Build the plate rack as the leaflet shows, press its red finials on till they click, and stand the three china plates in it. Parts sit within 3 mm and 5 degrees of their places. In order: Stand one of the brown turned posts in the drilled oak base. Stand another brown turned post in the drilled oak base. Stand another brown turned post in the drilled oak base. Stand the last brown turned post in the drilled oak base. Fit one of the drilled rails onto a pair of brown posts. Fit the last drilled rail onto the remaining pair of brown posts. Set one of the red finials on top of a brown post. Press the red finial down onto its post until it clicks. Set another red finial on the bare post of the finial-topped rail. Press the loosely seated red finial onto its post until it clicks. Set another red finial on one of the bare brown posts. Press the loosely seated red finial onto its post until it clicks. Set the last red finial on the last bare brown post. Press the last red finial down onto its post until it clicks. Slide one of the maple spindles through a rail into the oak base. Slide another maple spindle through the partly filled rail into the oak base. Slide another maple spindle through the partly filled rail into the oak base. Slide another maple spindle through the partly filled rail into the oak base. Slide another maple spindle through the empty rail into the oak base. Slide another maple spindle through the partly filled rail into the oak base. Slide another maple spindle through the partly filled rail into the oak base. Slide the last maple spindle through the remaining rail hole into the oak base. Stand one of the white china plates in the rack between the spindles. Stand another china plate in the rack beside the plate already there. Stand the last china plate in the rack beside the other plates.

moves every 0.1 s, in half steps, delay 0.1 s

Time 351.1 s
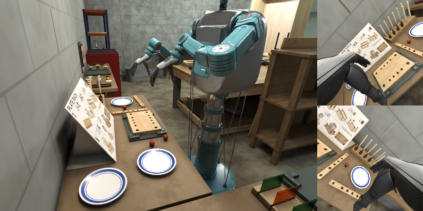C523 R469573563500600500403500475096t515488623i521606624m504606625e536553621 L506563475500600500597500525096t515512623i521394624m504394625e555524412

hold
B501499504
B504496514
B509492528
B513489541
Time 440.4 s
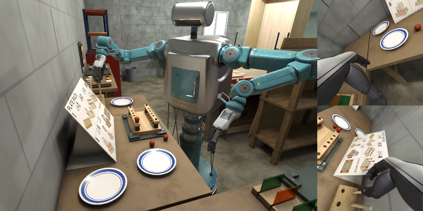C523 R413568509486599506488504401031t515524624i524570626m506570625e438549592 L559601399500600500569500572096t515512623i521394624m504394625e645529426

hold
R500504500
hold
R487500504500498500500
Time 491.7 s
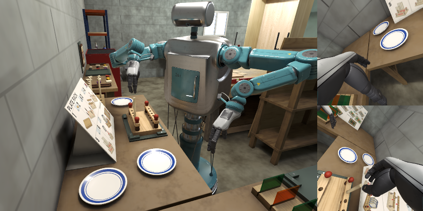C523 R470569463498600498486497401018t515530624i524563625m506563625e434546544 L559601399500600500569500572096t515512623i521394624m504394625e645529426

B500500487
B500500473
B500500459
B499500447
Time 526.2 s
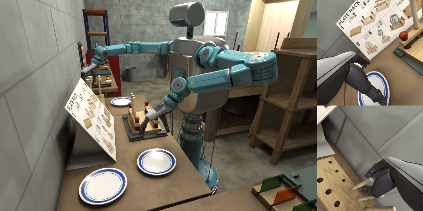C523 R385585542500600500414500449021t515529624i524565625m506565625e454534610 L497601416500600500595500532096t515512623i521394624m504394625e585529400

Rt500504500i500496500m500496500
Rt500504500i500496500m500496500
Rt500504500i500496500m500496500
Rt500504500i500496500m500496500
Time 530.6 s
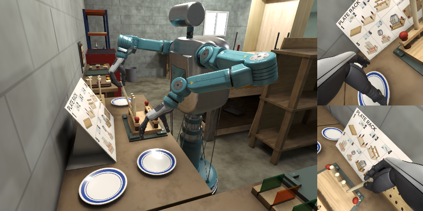C523 R450569486532595499419526448003t515538624i524556625m506556625e452522573 L497602416500600500595500532096t515512623i521394624m504394625e585529400

R494500500500500503500
R513498499500500511500
R533494499500500523500
R544494499503500528500e509468486
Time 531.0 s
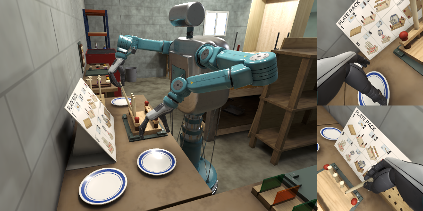C523 R451569486526597499417522448003t515538624i524556625m506556625e453520573 L497602416500600500595500532096t515512623i521394624m504394625e585529400

R545494497503500528500e511464480
R542498497503500525500
R535500499501500521500
R521500499500500511500
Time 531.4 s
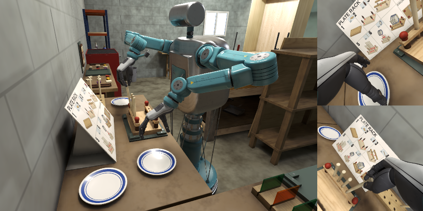C523 R459568485506600500414505449003t515538624i524556625m506556625e455514568 L497601416500600500595500532096t515512623i521394624m504394625e585529400

hold
hold
hold
R503502500501500501500
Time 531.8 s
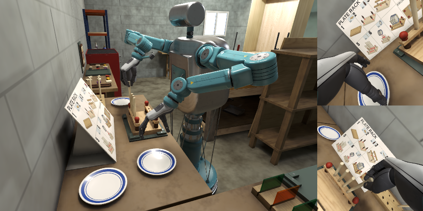C523 R461568485503600500414503449003t515538624i524556625m506556625e455514567 L497602416500600500595500532096t515512623i521394624m504394625e585529400

R507504499500500503500
R510506499500500506500
R508506500
R506508500
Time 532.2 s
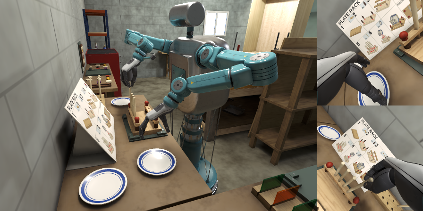C523 R462570485500600501414500449003t515538624i524556625m506556625e456514566 L497601416500600500595500532096t515512623i521394624m504394625e585529400

R503512500
R500512500
R500512500
R500512500
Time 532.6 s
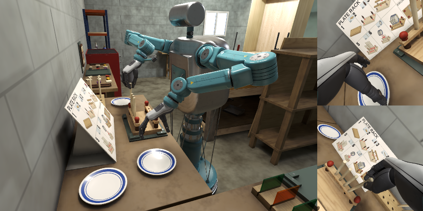C523 R463572485500600500414500449003t515538624i524556625m506556625e455515565 L497601416500600500595500532096t515512623i521394624m504394625e585529400

R500512500
R499510499
R500510500
R500512500
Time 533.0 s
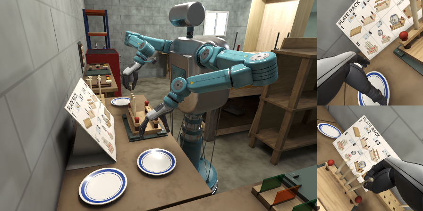C523 R462574485500600500414500449003t515538624i524556625m506556625e455516565 L497601416500600500595500532096t515512623i521394624m504394625e585529400

R500512500
R500512500
R500512500
R500512500
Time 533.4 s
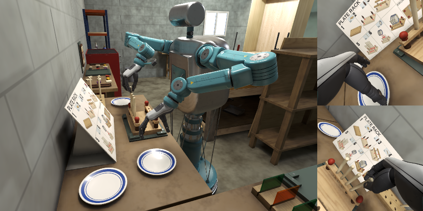C523 R463577485500600500414500449003t515538624i524556625m506556625e455518565 L497601416500600500595500532096t515512623i521394624m504394625e585529400

R500510500
R500510500
R500512500
R500512500
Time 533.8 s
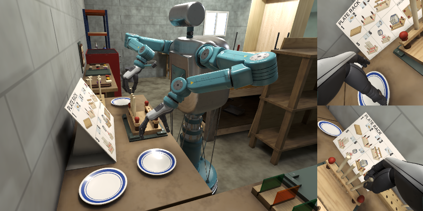C523 R463579485500600501414500449003t515538624i524556625m506556625e455519564 L497601416500600500595500532096t515512623i521394624m504394625e585529400

R500512500
R500512500
R500510500
R500510500
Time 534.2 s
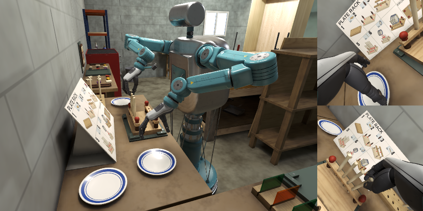C523 R463582485500600501414500449003t515538624i524556625m506556625e455521564 L497601416500600500595500532096t515512623i521394624m504394625e585529400

R500510500
R500508500
hold
hold
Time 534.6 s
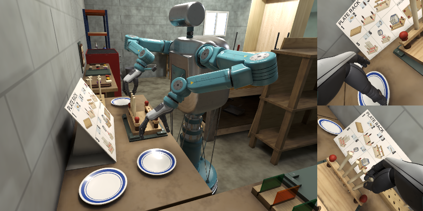C523 R463583485500600500414500449003t515538624i524556625m506556625e455522564 L497601416500600500595500532096t515512623i521394624m504394625e585529400

Rt501505498i499497499m500498499
Rt500501500i500499500m500499500
Rt500499500i500501500m500501500
Rt500499500i500502500m500502500
Rt500498500i500503500m500503500
Rt500498500i500503500m500503500
Rt500494500i500506500m500506500
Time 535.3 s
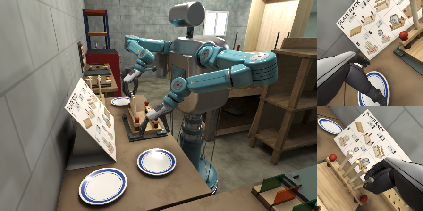C523 R463584485500600500414500449008t515535624i524558625m506558625e454522564 L497602416500600500595500532096t515512623i521394624m504394625e585529400

hold
hold
hold
R500488500e501486501
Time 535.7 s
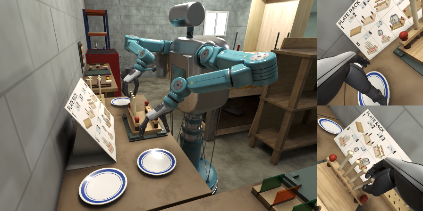C523 R463584485500600500414500449019t515530624i524564625m506564625e455522564 L497601416500600500595500532096t515512623i521394624m504394625e585529400

R500464500i499500500e504470501
R496446504t500497500i499502500m501503500
R487440513500498500500
R473444530500496500500i500502500
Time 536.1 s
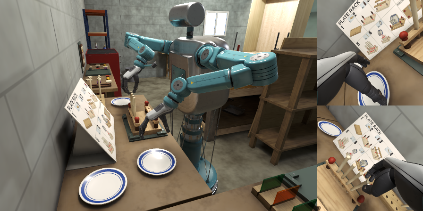C523 R462575486500600500414500449022t515529624i524565625m506565625e455516567 L497602416500600500595500532096t515512623i521394624m504394625e585529400

R455460551500494500500
R439476566500492500500
R431488575500490500500
R428496578500490500500e497504602
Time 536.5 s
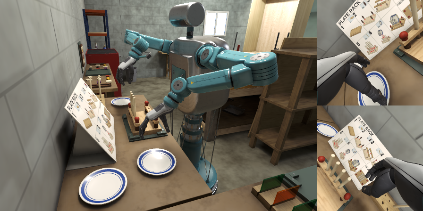C523 R451568497500600500417500444024t515527624i524566625m507567625e452515585 L497601416500600500595500532096t515512623i521394624m504394625e585529400

R429500579501490499500
R431500578500490500500
R429502576500490500500
R428502578500490500500
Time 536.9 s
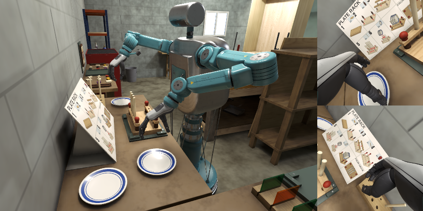C523 R436567514500600500422500438024t515527624i524566625m507567625e454518606 L497601416500600500595500532096t515512623i521394624m504394625e585529400

R429502579500488500500
R429500579500488500500e524508567
R429500576500490500500
R429500576501490501500
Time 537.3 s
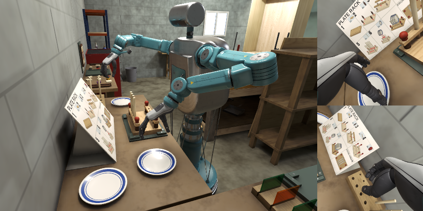C523 R420568531500600500427500432024t515527624i524566625m507567625e459521620 L497602416500600500595500532096t515512623i521394624m504394625e585529400

R429502576501490501500
R428504578500490500500
R431510578500490500500
R436520569501492501500
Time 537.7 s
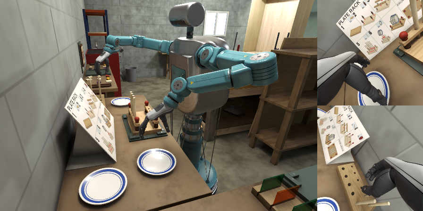C523 R405568548500600500432500426024t515527624i524566625m507567625e462525627 L497601416500600500595500532096t515512623i521394624m504394625e585529400

R449536556501494501500
R466548537500496500500e500518503
R483556517500498500500e500514500
R496554504
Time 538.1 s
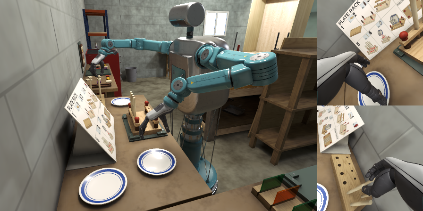C523 R395577559501600500435500424024t515527624i524566625m507567625e462529627 L497602416500600500595500532096t515512623i521394624m504394625e585529400

R501544499
R501532499
hold
R500504500
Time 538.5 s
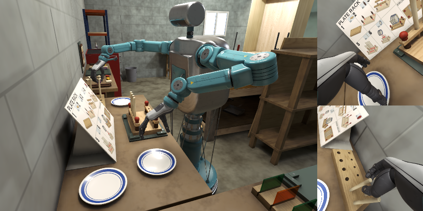C523 R395585559500600500436500424024t515527624i524566625m507567625e462531627 L497602416500600500595500532096t515512623i521394624m504394625e585529400

hold
hold
Rt501505500i500496500m500496500
hold
Rt500505500i500496500m500496500
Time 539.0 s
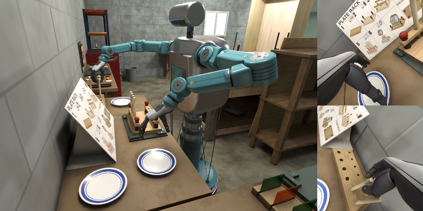C523 R395585559500600500436500424018t515531624i524563625m507564625e462531627 L497601416500600500595500532096t515512623i521394624m504394625e585529400

Rt500504500i500495500m500496500
Rt500504500m500496500
Rt500504500i500495500m500496500
Rt500504500i500495500m500496500
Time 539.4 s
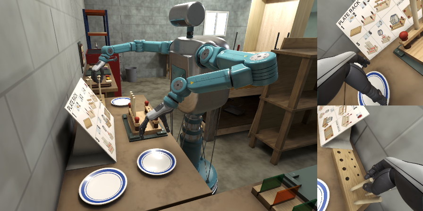C523 R395585559500600500436500424009t515535624i524558625m507559625e462531627 L497601416500600500595500532096t515512623i521394624m504394625e585529400

Rt500504500i500495500m500496500
Rt500501500i500498500m499500500
Rt500504498i499499499m499499499
Rt501509497i499497498m499497498
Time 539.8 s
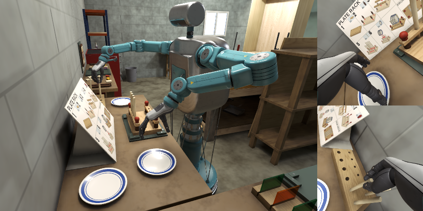C523 R395585559500600500436500424006t515536625i524556626m506558625e462531627 L497601416500600500595500532096t515512623i521394624m504394625e585529400

Rt501509497
R500490500t501506498m500497499
R500472500
R501450499
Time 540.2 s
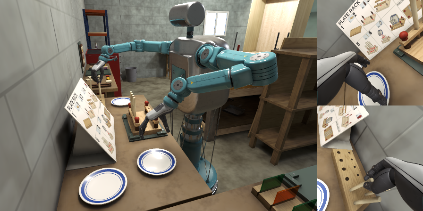C523 R395583559500600500436500424004t515538624i524555625m506557625e462531627 L497601416500600500595500532096t515512623i521394624m504394625e585529400

R501430499
R513424493
R534434475500500497500
R557452458503500494500
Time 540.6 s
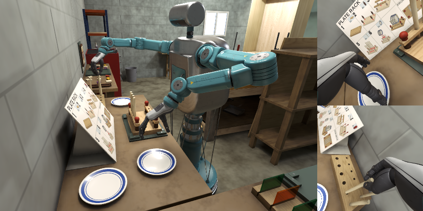C523 R399568556501600500436500424004t515538624i524555625m506557625e462525628 L497601416500600500595500532096t515512623i521394624m504394625e585529400

R575470445503500494500e500472494
R585484438501500493500t500507498i499497499m500496498
R589492437501500493500t500508498i499496499
R588496435503500492500m500495498
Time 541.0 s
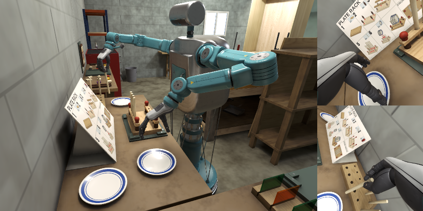C523 R417563544505600502436505424003t515538624i524555625m506557625e462521626 L497601416500600500595500532096t515512623i521394624m504394625e585529400

R586494434503500492500t500508497
R586494431501498490500t500509497i499495498e483476460
R584494428501498490500
R578494425501500490500
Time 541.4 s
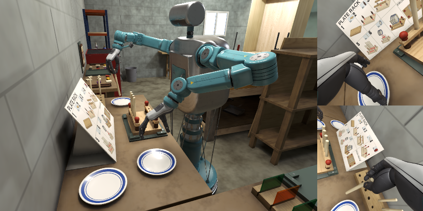C523 R435562529512599504436510423003t515538624i524555625m506557625e458517618 L497602416500600500595500532096t515512623i521394624m504394625e585529400

R572494420501500490500
R571494415503500492500e479478419
R568494412503500492500e486474412
R562494410503500492500e490478405
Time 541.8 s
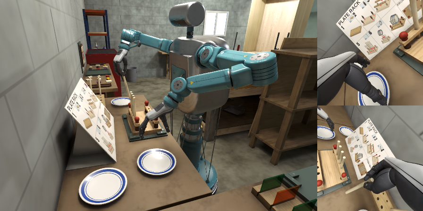C523 R451561511518598506437516424003t515538624i524554625m506557625e454512600 L497602416500600500595500532096t515512623i521394624m504394625e585529400

R558496408501500490500e496484400
R555494405500500492500e503486398
R553494403500500492500e509492398
R550496403501500493500e516496397
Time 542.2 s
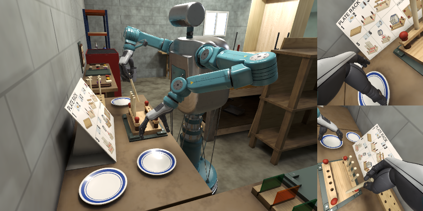C523 R464560490524597507438521424003t515538624i524554625m506557625e454509578 L497601416500600500595500532096t515512623i521394624m504394625e585529400

R548500404501500493500e523500398
R548506407500500494500e527506405
R544520414500500494500e529512415
R533532434
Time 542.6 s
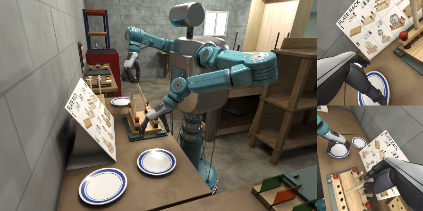C523 R474561470529595509440526425003t515538624i524554625m506557625e460510557 L497601416500600500595500532096t515512623i521394624m504394625e585529400

R517538463499500499500
R506532486
R500516497
hold
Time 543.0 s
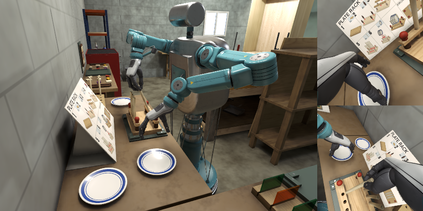C523 R476567465530595509440526425003t515538624i524554625m506557625e462513551 L497602416500600500595500532096t515512623i521394624m504394625e585529400

hold
R523502509500500503500e499502501
R541504516497500506500e496506504
R531504511e496510501
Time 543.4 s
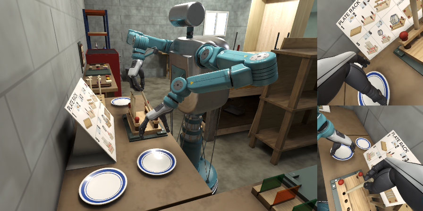C523 R481568466528596508439524424003t515538624i524554625m506557625e461514552 L497601416500600500595500532096t515512623i521394624m504394625e585529400

R511506503
R500506500
R499504499i499497499m500494497
R497502500501500501500
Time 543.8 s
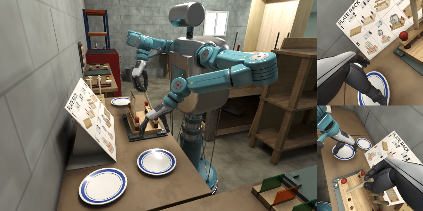C523 R482569467528596507439523424003t515538624i524554625m506557625e461515552 L497601416500600500595500532096t515512623i521394624m504394625e585529400

R493502499
R492502497
hold
R513498504497500511500
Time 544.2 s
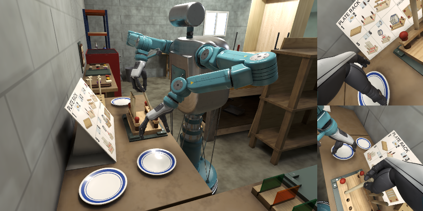C523 R481569466527596508439523424003t515538624i524555625m506557625e461515552 L497601416500600500595500532096t515512623i521394624m504394625e585529400

R533494510494500523500
R542494511491500528500e511480492
R542496511490500527500e509494489
R540498511493500524500
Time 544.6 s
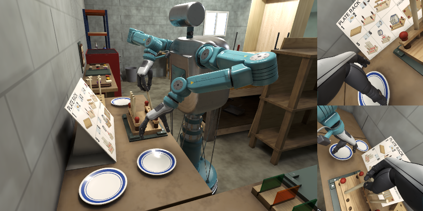C523 R488568469509600502436507424003t515538624i524555625m506557625e463512550 L497602416500600500595500532096t515512623i521394624m504394625e585529400

R535500510494500520500
R520500506497500511500
hold
R500500500
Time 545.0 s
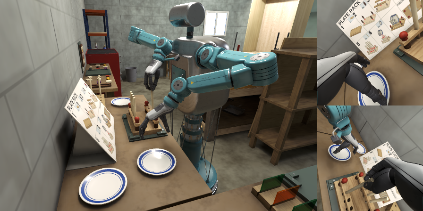C523 R492569470499600499436499423003t515538624i524555625m506557625e465509548 L497601416500600500595500532096t515512623i521394624m504394625e585529400

R500500500
hold
R504502501500500503500
R508506503e500508492
